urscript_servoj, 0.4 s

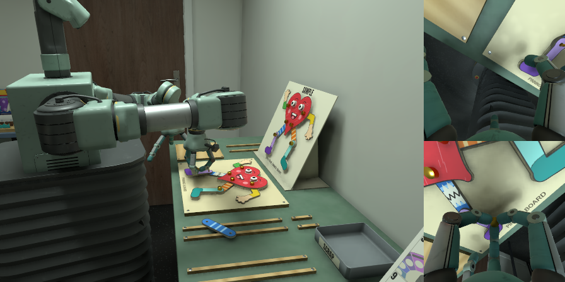R joints 92 5 -100 100 -119 95 72, 418 57 28, 0 1 -100, -99 10 0, 10, tips 0 -13 132, 12 6 132, -11 6 132. L joints 66 45 -63 134 132 -135 -83, 370 191 52, 5 -3 -100, 80 -60 6, 142, tips 0 66 146, 97 -56 128, -97 -56 127. Torso joints 293. Base. Camera 118 -885 477, 33 89 -32, 94 -35 0
servoj([1.6057, 0.0948, -1.7428, 1.7514, -2.0745, 1.6660, 1.2529]) # right
rq_move(237) # right
set_thumb([0.000, -0.013, 0.132]) # right
set_index([0.012, 0.006, 0.132]) # right
set_middle([-0.011, 0.006, 0.132]) # right
servoj([1.1462, 0.7913, -1.0935, 2.3461, 2.2994, -2.3564, -1.4566]) # left
rq_move(0) # left
set_thumb([0.000, 0.066, 0.146]) # left
set_index([0.097, -0.056, 0.128]) # left
set_middle([-0.097, -0.056, 0.127]) # left
set_torso([0.293])
set_base([0.000, 0.000, 0.0000])

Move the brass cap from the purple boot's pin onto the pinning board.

servoj([1.5545, 0.1101, -1.7769, 1.8648, -2.1412, 1.6511, 1.3687]) # right
rq_move(255) # right
set_thumb([0.000, -0.011, 0.130]) # right
set_index([0.006, 0.004, 0.129]) # right
set_middle([-0.007, 0.005, 0.130]) # right
servoj([1.1449, 0.7929, -1.0933, 2.3441, 2.2991, -2.3573, -1.4588]) # left
set_thumb([0.000, 0.065, 0.145]) # left
set_index([0.098, -0.057, 0.127]) # left
set_middle([-0.097, -0.057, 0.126]) # left
set_base([0.000, 0.000, -0.0001])
